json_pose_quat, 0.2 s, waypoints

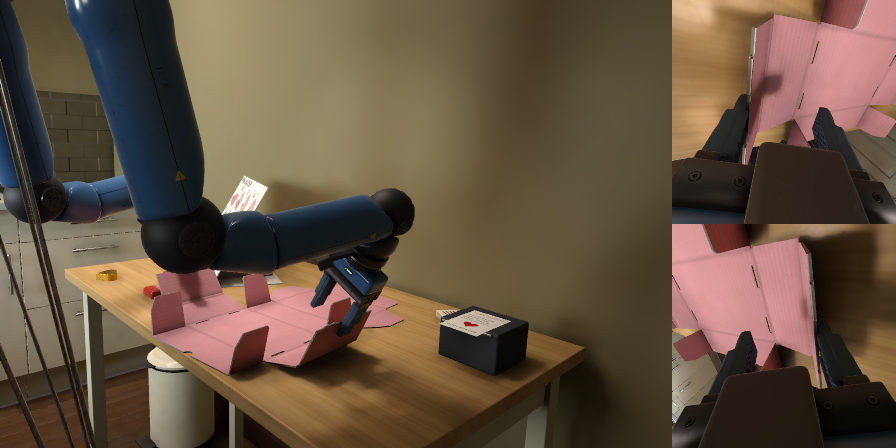R 460 -208 91, 0 50 -86, 0 -86 -50, 62. L 457 212 91, 0 -50 -87, 1 -87 50, 66. Base. Camera -183 -763 390, 75 64 -16, 66 -75 3
{"right": {"position": [0.460, -0.208, 0.091], "rotation": [0.261, -0.965, -0.003, 0.000], "gripper": 0.062}, "left": {"position": [0.457, 0.212, 0.091], "rotation": [0.258, 0.966, 0.004, 0.001], "gripper": 0.066}, "base": [0.000, 0.000, 0.000]}

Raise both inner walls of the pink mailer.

{"right": {"position": [0.459, -0.180, 0.121], "rotation": [0.274, -0.962, -0.003, -0.002]}, "left": {"position": [0.456, 0.185, 0.120], "rotation": [0.275, 0.961, 0.004, 0.002], "gripper": 0.062}}
